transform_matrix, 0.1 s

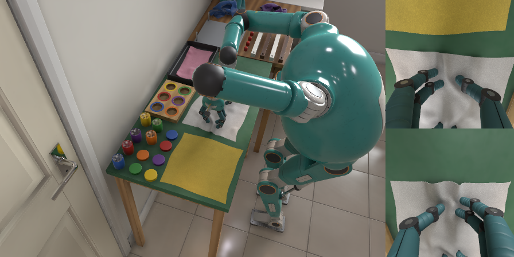R 375 -5 18, -2 1 -100, -100 7 2, 23, tips 0 -18 146, 12 27 148, -12 17 147. L 386 141 18, -2 0 -100, 100 -8 -2, 26, tips 0 19 146, 12 -30 148, -12 -18 147. Base. Camera 181 1010 1009, 21 -62 -76, -94 -33 1
right matrix: -0.065 -0.998 -0.018 0.375 -0.998 0.065 0.005 -0.005 -0.004 0.018 -1.000 0.018; gripper: 0.023; thumb: 0.000 -0.018 0.146; index: 0.012 0.027 0.148; middle: -0.012 0.017 0.147
left matrix: 0.076 0.997 -0.020 0.386 0.997 -0.076 0.000 0.141 -0.002 -0.020 -1.000 0.018; gripper: 0.026; thumb: 0.000 0.019 0.146; index: 0.012 -0.030 0.148; middle: -0.012 -0.018 0.147
base: 0.000 0.000 0.000

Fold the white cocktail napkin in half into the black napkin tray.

right matrix: -0.066 -0.998 -0.009 0.378 -0.998 0.066 0.007 -0.006 -0.006 0.009 -1.000 0.014; gripper: 0.004; thumb: 0.000 -0.016 0.145; index: 0.012 0.015 0.147; middle: -0.012 0.015 0.147
left matrix: 0.079 0.997 -0.006 0.390 0.997 -0.079 -0.005 0.141 -0.005 -0.005 -1.000 0.014; gripper: 0.011; index: 0.012 -0.017 0.147
